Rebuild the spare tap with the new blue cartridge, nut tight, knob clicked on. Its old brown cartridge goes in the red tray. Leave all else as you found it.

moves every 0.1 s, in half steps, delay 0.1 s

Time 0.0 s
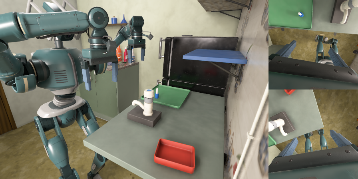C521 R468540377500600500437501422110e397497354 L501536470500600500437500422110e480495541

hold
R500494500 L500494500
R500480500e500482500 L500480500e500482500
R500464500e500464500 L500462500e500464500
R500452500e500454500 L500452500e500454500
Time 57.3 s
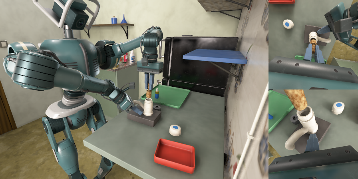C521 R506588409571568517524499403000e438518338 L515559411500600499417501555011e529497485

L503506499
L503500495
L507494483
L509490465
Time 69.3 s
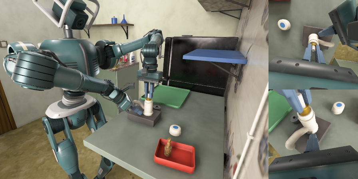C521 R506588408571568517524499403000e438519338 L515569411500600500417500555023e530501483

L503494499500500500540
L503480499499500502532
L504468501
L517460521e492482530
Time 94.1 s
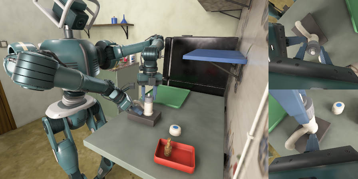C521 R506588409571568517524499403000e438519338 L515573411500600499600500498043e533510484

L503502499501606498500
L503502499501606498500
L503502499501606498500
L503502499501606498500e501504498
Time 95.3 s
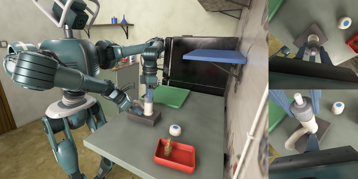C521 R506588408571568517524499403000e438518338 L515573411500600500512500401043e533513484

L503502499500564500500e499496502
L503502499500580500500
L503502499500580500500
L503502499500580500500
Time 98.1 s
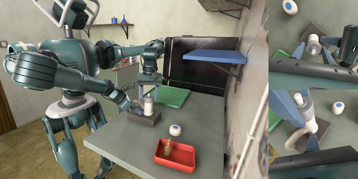C521 R506588409571568517524499403000e438518338 L515573411500600499400500506057e534516484

hold
hold
L504502498500488500500
L504502498500466500500e498492499
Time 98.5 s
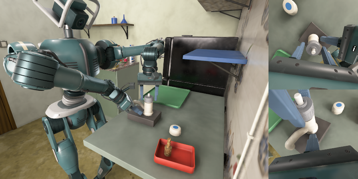C521 R506588409571568517524499403000e438518338 L515573411500600499400500503057e534516484

L503502499500438500500
L503502499499410502500
L503502499499406502500
L503502499499420502500
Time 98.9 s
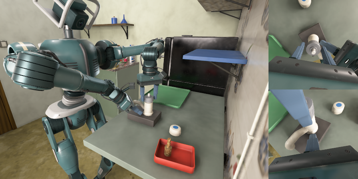C521 R506588409571568517524499403000e438519338 L515573411500600499414500449057e534515484

L501502498502448501500e499492497
L504502498502476501500
L504502498
hold
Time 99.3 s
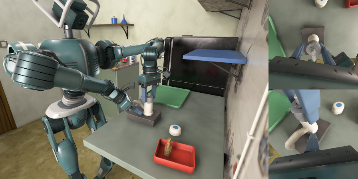C521 R506588408571568517524499403000e438518338 L515573411500600500428500431057e534514484

L503502499500500500460
L501502498500500500460
L501502498500500500460
L503502499500502500460
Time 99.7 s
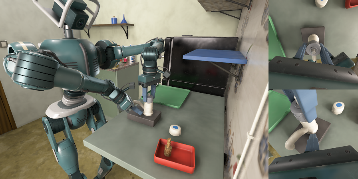C521 R506588409571568517524499403000e438518338 L515573411500600500428500430044e534514484

L503502499500502500490
L503502499500502500490
L503502499500502500490
hold
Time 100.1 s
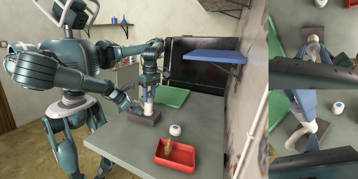C521 R506588408571568517524499403000e438518338 L515573411500600500428500430043e534514484

hold
hold
hold
L503502499500524500506
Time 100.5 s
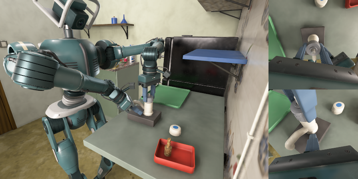C521 R506588408571568517524499403000e438518338 L515573411500600500428500430043e534514484

L503502499500550500500
L503502499500582500500
L503502499502600501506e500500500
L503502499503590499500
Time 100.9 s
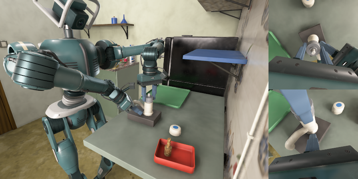C521 R506588409571568517524499403000e438518338 L515573411500600499404499474044e534515484

L504502498501568498500
L504502498500538500500
L504502501501516498500
hold
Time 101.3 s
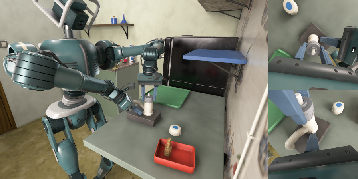C521 R506588408571568517524499403000e438519338 L515573411500600499400500504044e534515484

hold
L504502501500502500513
hold
L503500499
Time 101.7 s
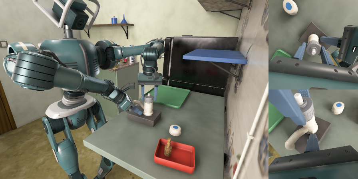C521 R506588409571568517524499403000e438518338 L515573411500600499400500505057e534515484

hold
hold
hold
L503500499500496500500
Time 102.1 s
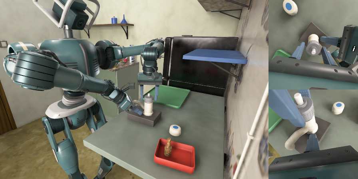C521 R506588409571568517524499403000e438518338 L515573411500600499400500506057e534515484

L503500499500478500500
L503502499500454500500
L503504499500422500500
L503502499499404502500
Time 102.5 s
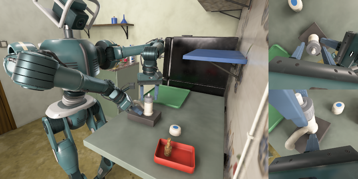C521 R506588409571568517524499403000e438518338 L515573411501600499404500473057e534515484

L501502498499412502500e498490499
L503502499499434502500
L504502498502464501500
hold
